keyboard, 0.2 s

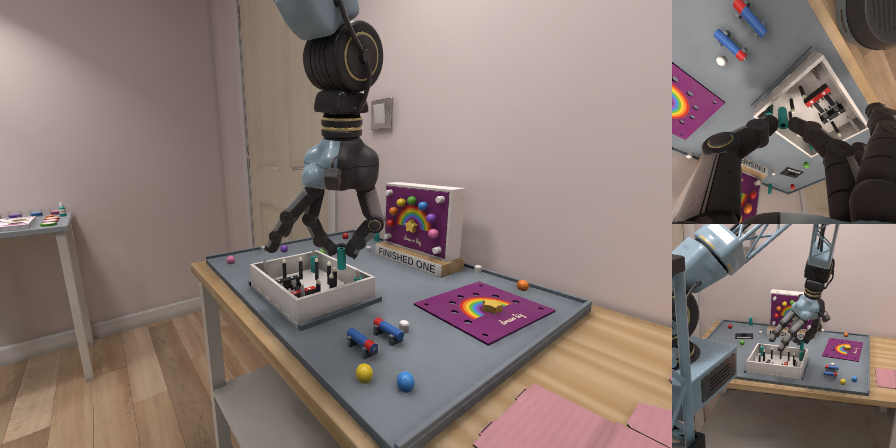R 7 149 514, -1 98 19, -98 -4 19, 12, tips 0 -20 176, 30 110 168, 0 15 178, -30 110 168. Camera 280, 0 22 98, 100 1 0

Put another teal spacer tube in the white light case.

> a30 r1 s18 q1 x12
